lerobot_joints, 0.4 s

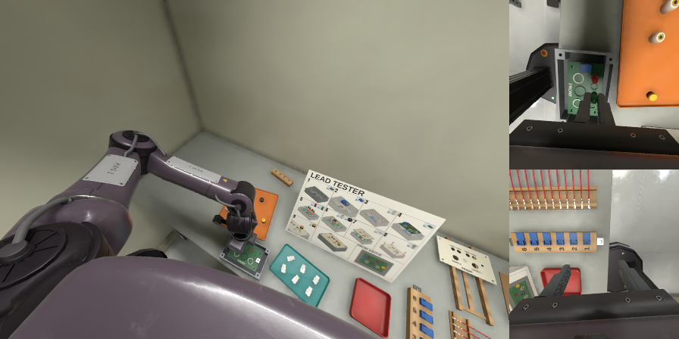R joints 66 130 -107 134 -52 -12 4, 134 -448 162, 0 0 -100, -99 12 0, 80. L joints 71 40 -110 120 -68 -28 71, 292 127 88, 0 0 -100, 99 -11 0, 11. Torso joints 830. Base. Head 20 50. Camera 125 24 756, 60 22 -77, 34 -94 0
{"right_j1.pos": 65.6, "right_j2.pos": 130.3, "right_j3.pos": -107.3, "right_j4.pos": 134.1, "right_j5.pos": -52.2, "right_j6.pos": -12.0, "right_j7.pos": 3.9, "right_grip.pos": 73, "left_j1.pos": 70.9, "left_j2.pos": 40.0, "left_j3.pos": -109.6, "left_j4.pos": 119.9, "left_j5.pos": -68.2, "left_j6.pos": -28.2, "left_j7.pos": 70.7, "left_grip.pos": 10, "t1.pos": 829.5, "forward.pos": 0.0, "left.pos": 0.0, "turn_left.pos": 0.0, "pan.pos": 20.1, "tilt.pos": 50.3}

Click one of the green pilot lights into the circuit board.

{"right_j1.pos": 65.6, "right_j2.pos": 130.4, "right_j3.pos": -107.3, "right_j4.pos": 134.0, "right_j5.pos": -52.1, "right_j6.pos": -11.9, "right_j7.pos": 3.8, "right_grip.pos": 73, "left_j1.pos": 70.7, "left_j2.pos": 39.8, "left_j3.pos": -109.8, "left_j4.pos": 119.7, "left_j5.pos": -68.2, "left_j6.pos": -28.6, "left_j7.pos": 70.6, "left_grip.pos": 6, "t1.pos": 829.5, "forward.pos": 0.1, "left.pos": 0.0, "turn_left.pos": 0.0, "pan.pos": 20.1, "tilt.pos": 50.3}
